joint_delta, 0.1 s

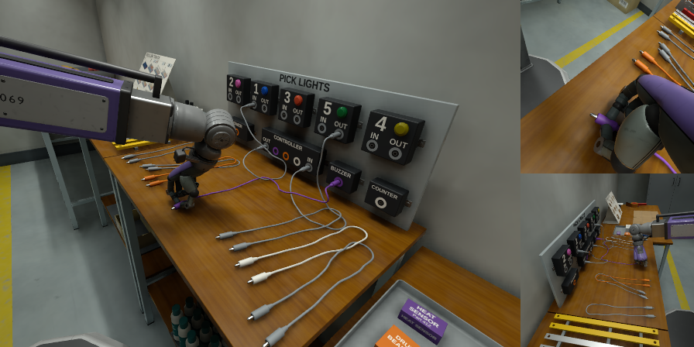R joints 21 76 49 18 -99 -116, 461 -117 3, -18 -21 -96, -17 97 -18, 0, tips 18 37 104, 20 57 102, 7 32 72, -8 28 66, -17 30 57. Torso joints 692. Base. Camera 232 -633 390, 61 65 -46, 75 -66 6

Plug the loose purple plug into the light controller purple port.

R512516493528518572500t503521484i503483488m500500497r500500497l500500499 B500500500
